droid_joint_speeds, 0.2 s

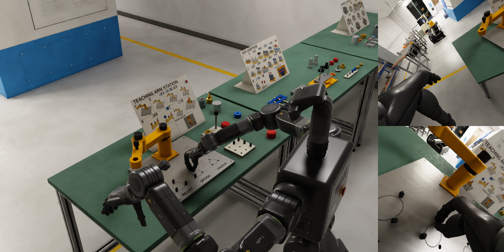R joints 79 31 -98 79 -135 59 -104, 607 -168 36, 0 0 -100, 99 -17 0, 2, tips 15 38 124, 24 53 125, 7 58 125, -10 43 56, -22 42 51. L joints 4 99 25 100 96 -80 14, 402 478 382, 0 0 -100, -100 1 0, 96, tips 15 12 123, 21 -106 124, 4 -106 125, -13 -107 122, -28 -104 102. Torso joints 323. Base. Camera -247 1076 1234, 48 -70 -53, -83 -55 -3

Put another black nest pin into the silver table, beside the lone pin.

[0.00, 0.00, 0.00, -0.01, 0.00, -0.01, -0.01, 0.96, 0.000, -0.020, 0.005, 0.002, 0.016, 0.003, 0.003, 0.022, 0.005, 0.000, 0.000, 0.000, 0.000, 0.000, 0.000, 0.00, 0.00, 0.00, 0.00, 0.00, 0.00, 0.00, 0.00, 0.000, 0.000, 0.000, 0.000, 0.000, 0.000, 0.000, 0.000, 0.000, 0.000, 0.000, 0.000, 0.000, 0.000, 0.000, 0.000, 0.000, 0.000, 0.00]
